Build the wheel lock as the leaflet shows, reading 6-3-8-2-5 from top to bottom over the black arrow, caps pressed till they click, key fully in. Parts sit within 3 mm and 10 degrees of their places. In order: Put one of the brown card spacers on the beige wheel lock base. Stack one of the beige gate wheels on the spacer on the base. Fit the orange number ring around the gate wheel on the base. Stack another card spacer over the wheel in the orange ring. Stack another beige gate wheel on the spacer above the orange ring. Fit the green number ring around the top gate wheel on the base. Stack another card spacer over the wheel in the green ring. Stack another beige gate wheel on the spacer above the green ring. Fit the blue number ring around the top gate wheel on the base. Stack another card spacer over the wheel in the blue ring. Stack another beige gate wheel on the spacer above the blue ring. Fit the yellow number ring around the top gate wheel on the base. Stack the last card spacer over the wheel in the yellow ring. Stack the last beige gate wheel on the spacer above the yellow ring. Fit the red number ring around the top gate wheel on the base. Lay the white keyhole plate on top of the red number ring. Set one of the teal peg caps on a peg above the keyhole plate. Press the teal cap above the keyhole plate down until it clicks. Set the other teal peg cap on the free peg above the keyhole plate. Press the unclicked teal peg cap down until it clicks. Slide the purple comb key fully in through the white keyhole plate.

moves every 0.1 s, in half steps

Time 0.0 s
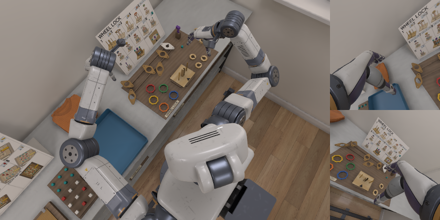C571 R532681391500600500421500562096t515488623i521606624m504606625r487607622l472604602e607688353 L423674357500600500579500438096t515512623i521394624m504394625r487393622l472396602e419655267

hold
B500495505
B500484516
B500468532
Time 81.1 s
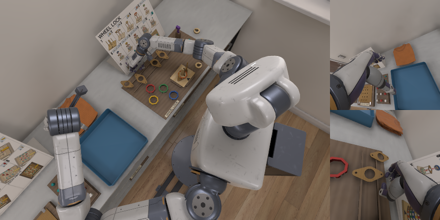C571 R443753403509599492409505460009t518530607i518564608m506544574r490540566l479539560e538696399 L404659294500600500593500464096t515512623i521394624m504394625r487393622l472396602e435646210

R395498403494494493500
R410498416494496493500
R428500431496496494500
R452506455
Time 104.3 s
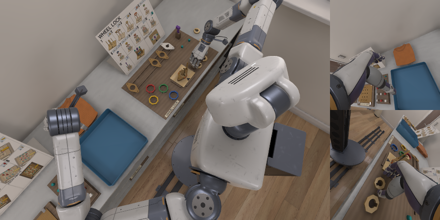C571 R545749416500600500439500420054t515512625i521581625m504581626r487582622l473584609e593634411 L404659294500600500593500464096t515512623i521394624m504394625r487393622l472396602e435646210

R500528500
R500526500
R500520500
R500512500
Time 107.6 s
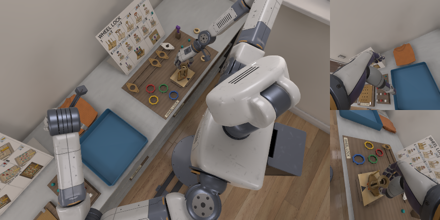C571 R518729397501600500401501485040t515521624i521575625m504576625r487569622l473572609e591615407 L404659294500600500593500464096t515512623i521394624m504394625r487393622l472396602e435646210

hold
hold
hold
hold
hold
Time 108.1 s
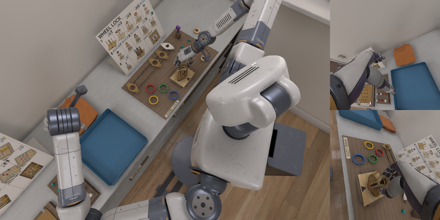C571 R518729397501600500401501485040t515521624i521575625m504576625r487569622l473572609e590615407 L404659294500600500593500464096t515512623i521394624m504394625r487393622l472396602e435646210

R497502501
R497504501500502500500
R499506502
R500506500
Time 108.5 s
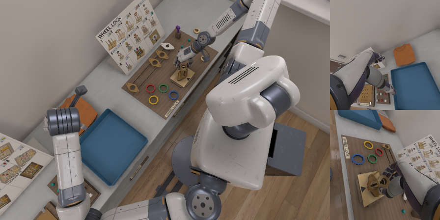C571 R518730397501600500401501486040t515521624i521575625m504576625r487569622l473572609e590615407 L404659294500600500593500464096t515512623i521394624m504394625r487393622l472396602e435646210

R500506500
R500508500
R500508500
R500510500
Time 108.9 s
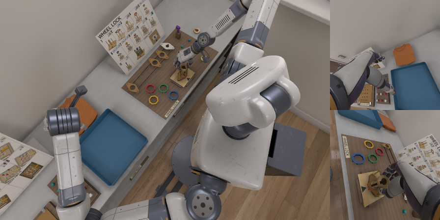C571 R518731397501600500401501486040t515521624i521575625m504576625r487569622l473572609e589617408 L404659294500600500593500464096t515512623i521394624m504394625r487393622l472396602e435646210

R500514500
R500520500
R500528500
R501534503
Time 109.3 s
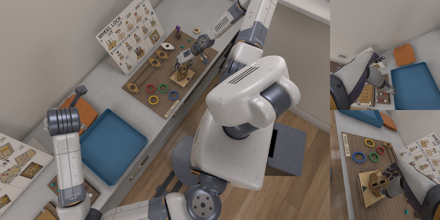C571 R518735397501600500401501486040t515521624i521575625m504576625r487569622l473572609e588619409 L404659294500600500593500464096t515512623i521394624m504394625r487393622l472396602e435646210

R500538500
R500540500
R500538500
R502534501
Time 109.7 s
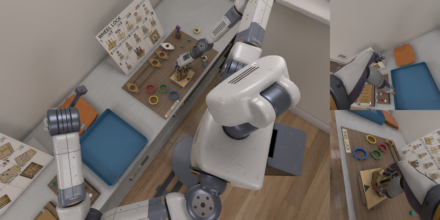C571 R518742397501600500401501486040t515521624i521575625m504576625r487569622l473572609e587626412 L404659294500600500593500464096t515512623i521394624m504394625r487393622l472396602e435646210

R500528500
R500522500
R500516500t502506499
hold
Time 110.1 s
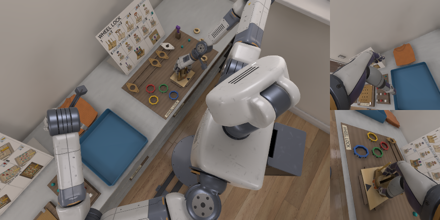C571 R518747397501600500401501486040t515521624i521575625m504576625r487569622l473572609e586630413 L404659294500600500593500464096t515512623i521394624m504394625r487393622l472396602e435646210

R500504500
hold
hold
Rt500503500i500498500m500499500
Rt499500500i500499500m500501500
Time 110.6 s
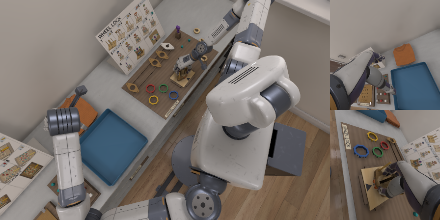C571 R518747397501600500401501486040t516520624i521576625m504576625r487569622l473572609e586631413 L404659294500600500593500464096t515512623i521394624m504394625r487393622l472396602e435646210

Rt500498500i500502500m500502500r500502500l500502500
Rt500496500i500504500m500504500r500505500l500505500
Rt500488500i500511500m500510500r500516500l500515500
Rt500486500i500511500m500511500r500517500l500517500
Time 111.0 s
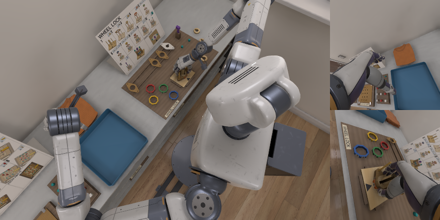C571 R518747397501600500401501486056t516512625i521583625m504583625r487580622l472583610e586631413 L404659294500600500593500464096t515512623i521394624m504394625r487393622l472396602e435646210

hold
Rm500503500
Rt499499500
Rr500501500
hold
R500498500
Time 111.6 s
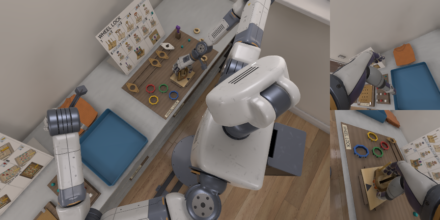C571 R518747397501600500401501486068t515505624i521588625m504588625r487589622l472591609e586631413 L404659294500600500593500464096t515512623i521394624m504394625r487393622l472396602e435646210

R500486500
R501464498
R497434497500496500500
R494406495500490500500
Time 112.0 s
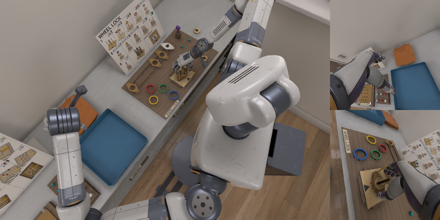C571 R518739397501600500401501484068t515505624i521588625m504588625r487589622l473591609e587625412 L404659294500600500593500464096t515512623i521394624m504394625r487393622l472396602e435646210

R478396486500472500500
R464404473500446500500
R445432460500420500500
R432466452498400499500
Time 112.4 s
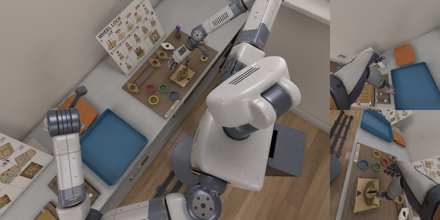C571 R511722392500600501414501449068t515505624i521588625m504588625r487589622l473591609e592619408 L404659294500600500593500464096t515512623i521394624m504394625r487393622l472396602e435646210

R423506448498390499500
R424540451498392499500
R429564453498400499500
R435586454500404500500
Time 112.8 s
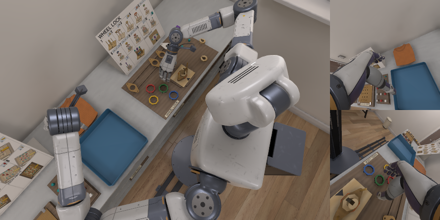C571 R497730383500600500465500406068t515505624i521588625m504588625r487589622l473591609e581654415 L404659294500600500593500464096t515512623i521394624m504394625r487393622l472396602e435646210

R438600453500406500500
R449596457501422498500
R463574470501446498500e411578473
R482542486501472498500
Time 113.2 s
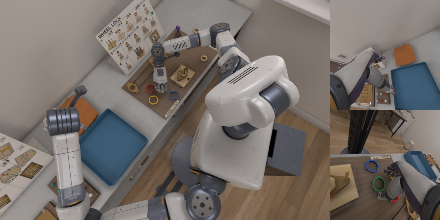C571 R487746376501600500511500401068t515505624i521588625m504588625r487589622l473591609e560682410 L404659294500600500593500464096t515512623i521394624m504394625r487393622l472396602e435646210

hold
hold
hold
hold
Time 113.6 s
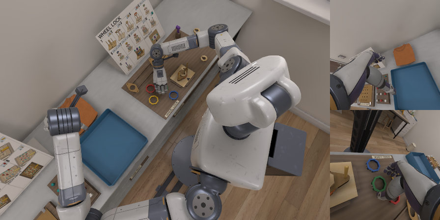C571 R487747376501600500513500401068t515505624i521588625m504588625r487589622l473591609e558683410 L404659294500600500593500464096t515512623i521394624m504394625r487393622l472396602e435646210

R498504499
R498510499501500503500
R500518500
R500524500
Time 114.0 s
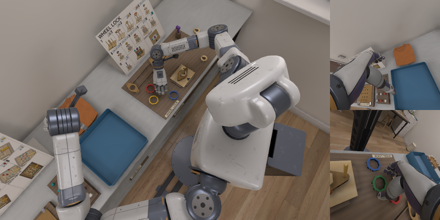C571 R487749375500600500513500401068t515505624i521588625m504588625r487589622l473591609e558684409 L404659294500600500593500464096t515512623i521394624m504394625r487393622l472396602e435646210

R500528500
R500526500
R500522500
R500516500
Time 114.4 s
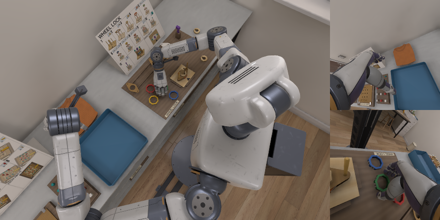C571 R487754375500600500513500401068t515505624i521588625m504588625r487589622l473591609e558686408 L404659294500600500593500464096t515512623i521394624m504394625r487393622l472396602e435646210

hold
hold
hold
Rt500506500i500495500m500495500r500494500l500495500
Rt500510500r500490500
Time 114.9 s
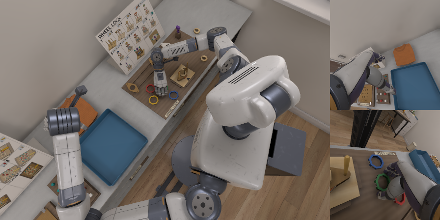C571 R487754376499600500513501401063t515508625i521586625m504586625r487586622l473587609e558686408 L404659294500600500593500464096t515512623i521394624m504394625r487393622l472396602e435646210

Rt500504500i500495500m500495500r500495500l500495500
Rt500504500i500495500m500495500r500495500l500495500
Rt500498500i500495500m500495500r500498500
Rt500502500i500499500m500500499r500497500l500496500
Rt501508500i500499500m500501500
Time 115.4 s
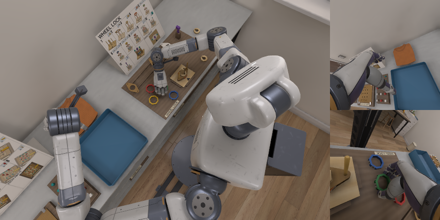C571 R487754376499600500513501401056t515510625i521581625m504582625r487579622l473580609e558686408 L404659294500600500593500464096t515512623i521394624m504394625r487393622l472396602e435646210

Rt501509499
Ri500497500m500498500r500498500l500499500
Rt500506499i500495499m500496499l500499500
Ri500494500r500498500
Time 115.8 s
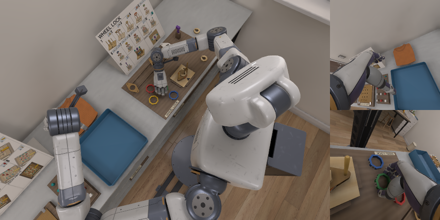C571 R487754376499600500513501401055t515513624i521582625m504582625r487577622l473579609e558686408 L404659294500600500593500464096t515512623i521394624m504394625r487393622l472396602e435646210

Rl500499500
Rt500507500m500497500
hold
R500498500
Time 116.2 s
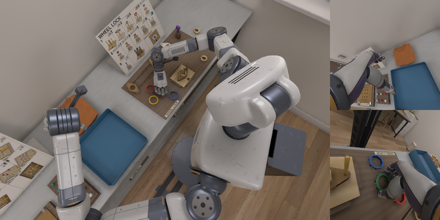C571 R487754376499600500513501401055t515512624i521582626m504582625r487576622l473578609e558686408 L404659294500600500593500464096t515512623i521394624m504394625r487393622l472396602e435646210

R500494500
R497486507
R494482519
R488484543
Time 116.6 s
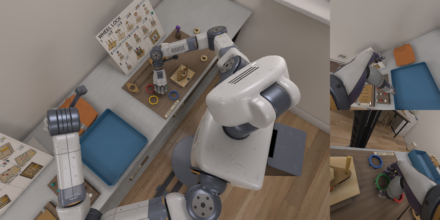C571 R486752378499600500513501401055t515512624i521582626m504582625r487576622l473578609e558685408 L404659294500600500593500464096t515512623i521394624m504394625r487393622l472396602e435646210

R482490571
R478500584500498500500
R479508576
R485512553501498498500
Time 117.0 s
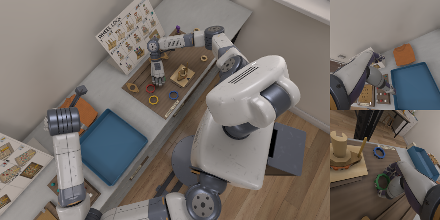C571 R483752392500600500514500401055t515512624i521582626m504582625r487576622l473578609e554685409 L404659294500600500593500464096t515512623i521394624m504394625r487393622l472396602e435646210

R492512527
R499512508
R500510500
hold
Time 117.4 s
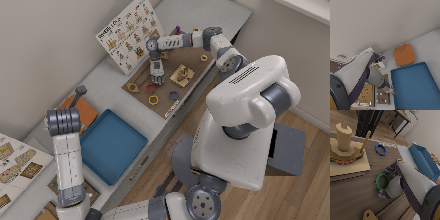C571 R482754394500600501514501401055t515512624i521582626m504582625r487576622l473578609e552685408 L404659294500600500593500464096t515512623i521394624m504394625r487393622l472396602e435646210

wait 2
Rt500506500i500497500m500498500
Rt500502500i500499500m500499500
Rt500499500i500501500m500501500r500501500l500501500
Rt500497500i500503500m500503500r500504500l500504500
Rt500495500i500505500m500505500r500506500l500506500
Rt500493500i500506500m500506500r500512500l500511500
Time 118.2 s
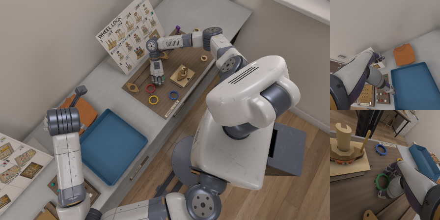C571 R482754394500600501514501401061t515509625i521585626m504585626r487580622l472582609e552686408 L404659294500600500593500464096t515512623i521394624m504394625r487393622l472396602e435646210

Rt500495500i500503500m500503500l500508500
Rt500498500l501503500
Rl500501500
hold
R500496500
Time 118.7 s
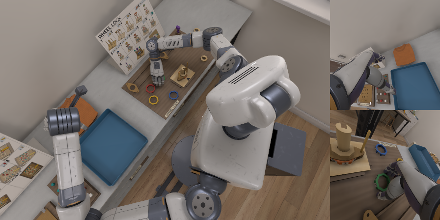C571 R482754394500600501514501401068t515505625i521588626m504588626r487589622l472590609e552686408 L404659294500600500593500464096t515512623i521394624m504394625r487393622l472396602e435646210

R500480500500506500500
R500464500500516500500
R500460500500538500500
R500470500500564500500
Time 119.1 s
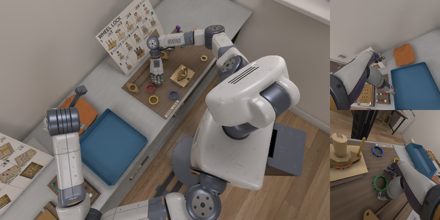C571 R482749394500600501504501400068t515505625i521588626m504588626r487589622l472590609e555683409 L404659294500600500593500464096t515512623i521394624m504394625r487393622l472396602e435646210

R500484500500590500500e578462517
R501492498499608502500
R501498498499614502500
R500500500499612502500
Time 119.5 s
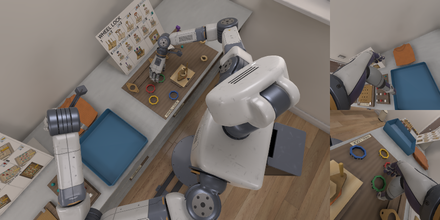C571 R482747394501600501443501418068t515505625i521588626m504588626r487589622l472590609e570675412 L404659294500600500593500464096t515512623i521394624m504394625r487393622l472396602e435646210

R498500499499602502500
R498498499501588503500
R499500497501574503500
R499500497499560502500e523492497
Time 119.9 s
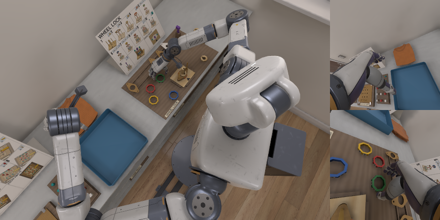C571 R482747394501600501407502464068t515505625i521588626m504588626r487589622l472590609e578667413 L404659294500600500593500464096t515512623i521394624m504394625r487393622l472396602e435646210

R499500497499548502500
R498500499499530502500
R500500500
R500500500500504500500
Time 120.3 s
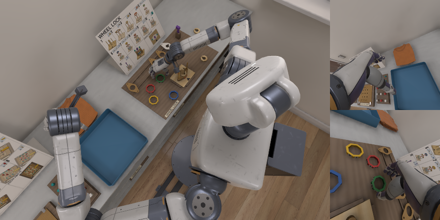C571 R482747393500600500401500485068t515505625i521588626m504588626r487589622l472590609e580668413 L404659294500600500593500464096t515512623i521394624m504394625r487393622l472396602e435646210

R500500500
hold
hold
R500504500
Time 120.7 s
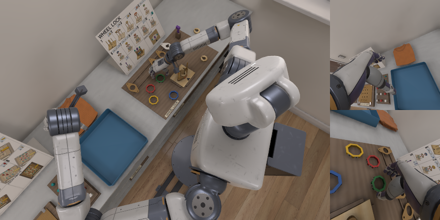C571 R482747393500600500401501486068t515505625i521588626m504588626r487589622l472590609e580668413 L404659294500600500593500464096t515512623i521394624m504394625r487393622l472396602e435646210

R500510500
R500518500499500502500
R500524500
R500528500
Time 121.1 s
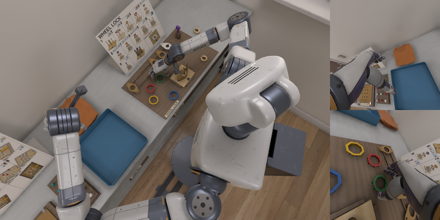C571 R482750393500600500401500486068t515505625i521588626m504588626r487589622l472590609e580669412 L404659294500600500593500464096t515512623i521394624m504394625r487393622l472396602e435646210

R500528500
R500522500
R498516499
hold
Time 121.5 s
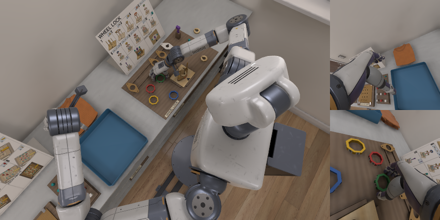C571 R482754393500600500401500486068t515505625i521588626m504588626r487589622l472590609e579672411 L404659294500600500593500464096t515512623i521394624m504394625r487393622l472396602e435646210

hold
hold
Rt500505500i500495500m500495500r500495500l500496500
Rt500510500i500490500r500490500l500496500
Ri500496500m500495500r500495500l500497500
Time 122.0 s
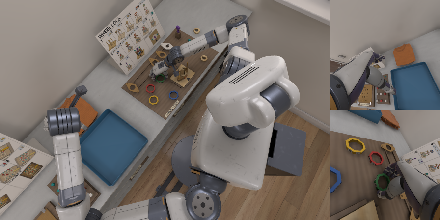C571 R482754393500600500401500486057t515511625i521582626m504584626r487582622l473583611e579673411 L404659294500600500593500464096t515512623i521394624m504394625r487393622l472396602e435646210

Rt500503500i500495500m500495500r500495500l499501499
Rt500499500i499499500m500499500r500495500l499500498
Rt501504500i499496500l499497498
Rt501508499
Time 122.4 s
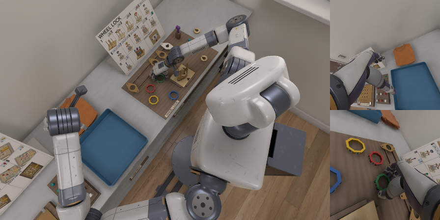C571 R482754393500600500401500486056t515511625i521581626m504582626r487577622l473580609e579673411 L404659294500600500593500464096t515512623i521394624m504394625r487393622l472396602e435646210

Ri500496499m500498499l500498499
Ri500495499r500499500l500498500
Ri500494499m500497499
Rt500507500r500499500
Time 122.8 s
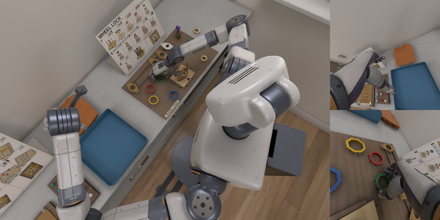C571 R482754393500600500401500486055t515512624i521581625m504582625r487576622l472578609e579673411 L404659294500600500593500464096t515512623i521394624m504394625r487393622l472396602e435646210

Rm500498500
R504492500500494500500
R509476500500484500500
R518452504501468498500
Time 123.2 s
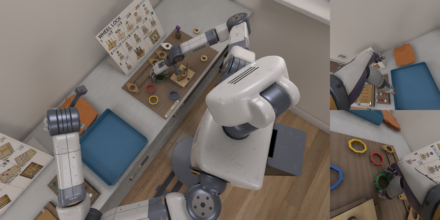C571 R483752393500600500402500480055t515512624i521581625m504582625r487576622l472577609e580671412 L404659294500600500593500464096t515512623i521394624m504394625r487393622l472396602e435646210

R527430503501450498500
R535412505500436500500
R540404505498424499500
R544400504498416499500
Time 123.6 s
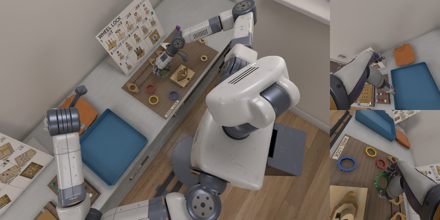C571 R489736394500600501419501442055t515512625i521581625m504582625r487576622l472577609e582657415 L404659294500600500593500464096t515512623i521394624m504394625r487393622l472396602e435646210

R550400505498402499500
R558402506498388499500
R566416510498374499500
R568440509498370499500
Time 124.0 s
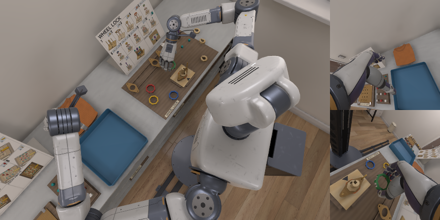C571 R500719395499600501478500402055t515512625i521581625m504582625r487576622l472577609e581653415 L404659294500600500593500464096t515512623i521394624m504394625r487393622l472396602e435646210

R566470510499374497500
R564490509500378496500
R559522509500388496500
R553554508500400496500
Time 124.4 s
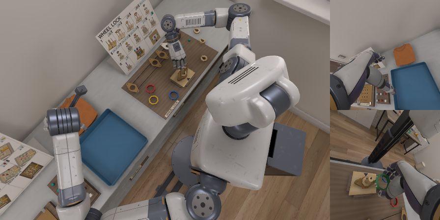C571 R512719397499600500551500414055t515512625i521581625m504582625r487576622l472577609e576661415 L404659294500600500593500464096t515512623i521394624m504394625r487393622l472396602e435646210

R543586506500420496500t499507499i501495500
R533606504501438498500
R523602503501460498500
R513584501
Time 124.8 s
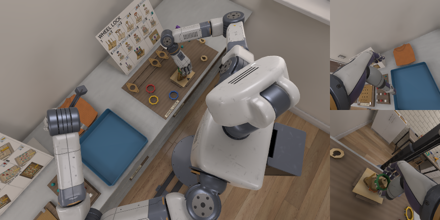C571 R518737398500600499579499439055t514512624i522581625m504582625r487576622l472577609e573670414 L404659294500600500593500464096t515512623i521394624m504394625r487393622l472396602e435646210

R504550502501494498500
R500522500500498500500
R500504500
Rt501507500
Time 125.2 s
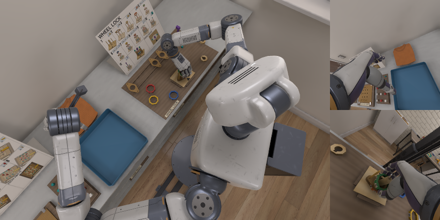C571 R518741398500600499580499440055t514512624i522581625m504582625r487576622l472577609e572673413 L404659294500600500593500464096t515512623i521394624m504394625r487393622l472396602e435646210

hold
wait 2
R500502500
R500504500502502501500
R502506501502504501500t502507500i499496500
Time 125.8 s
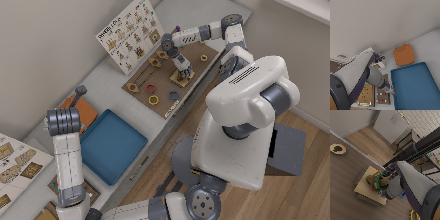C571 R518742398500600500579500439055t514512624i522581625m504582625r487576622l472577609e572673413 L404659294500600500593500464096t515512623i521394624m504394625r487393622l472396602e435646210

R502508501502504501500
R500510500
R500510500
R500510500
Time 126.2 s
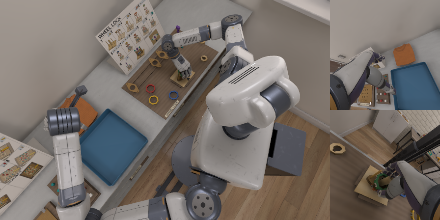C571 R518743398500600500579500438055t515512625i521581626m504582625r487576622l472577609e572673413 L404659294500600500593500464096t515512623i521394624m504394625r487393622l472396602e435646210

R500508500
R500508500
R500510500
R500512500
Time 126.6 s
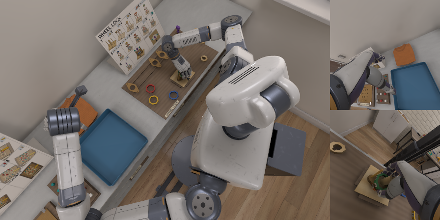C571 R518745398500600500579500438055t515512625i521581626m504582625r487576622l472577609e572674412 L404659294500600500593500464096t515512623i521394624m504394625r487393622l472396602e435646210

R500512500
R500508500
R500506500
hold
